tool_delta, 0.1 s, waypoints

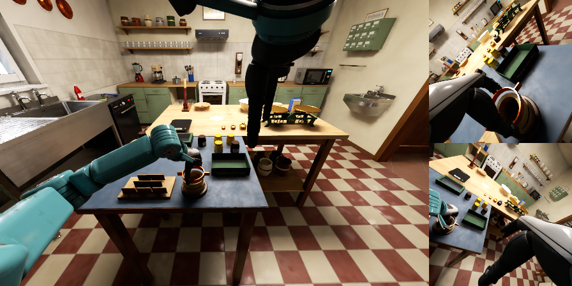R 74 98 230, 0 100 0, 36 0 93, 96, tips 15 -12 123, 21 106 124, 4 106 125. L -82 380 419, 0 100 0, -27 0 -96, 81, tips 16 1 125, 24 -96 126, 6 -95 126. Camera 473, 0 51 86, 100 0 0

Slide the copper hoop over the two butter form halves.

R500500499500500500500 L498499509500500499485t500486501i500507501m500508500
